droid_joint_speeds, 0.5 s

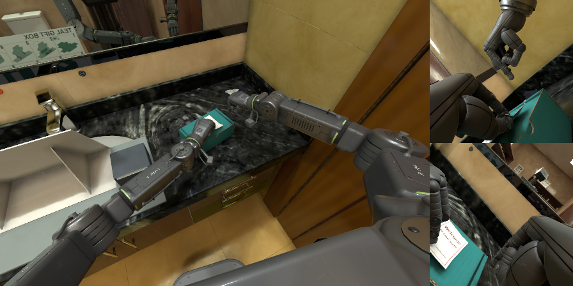R joints 51 52 -64 86 64 -20 1, 641 -220 129, 39 19 -90, 76 48 44, 0, tips 18 37 68, 15 38 104, 5 36 63, -8 34 56, -18 32 50. L joints 41 6 -67 69 -47 -15 88, 602 -142 87, 55 -46 -69, -53 45 -72, 0, tips 13 -35 104, 14 -45 105, 5 -37 57, -9 -34 51, -18 -34 46. Torso joints 780. Base. Head -15 52. Camera 126 -22 623, 59 -16 -79, -26 -97 0

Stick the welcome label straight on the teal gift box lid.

[-0.07, -0.44, 0.23, -0.54, 1.19, -0.28, -1.56, 1.00, 0.000, 0.000, 0.000, 0.000, 0.001, 0.002, 0.000, 0.000, 0.000, 0.000, 0.000, 0.000, 0.000, 0.000, 0.000, 0.00, 0.00, -0.01, 0.01, 0.00, -0.01, 0.00, 1.00, 0.000, 0.000, 0.000, 0.000, 0.000, 0.000, 0.000, 0.000, 0.000, 0.000, 0.000, 0.000, 0.000, 0.000, 0.000, 0.000, 0.000, 0.000, 0.000, 0.00, 0.00]
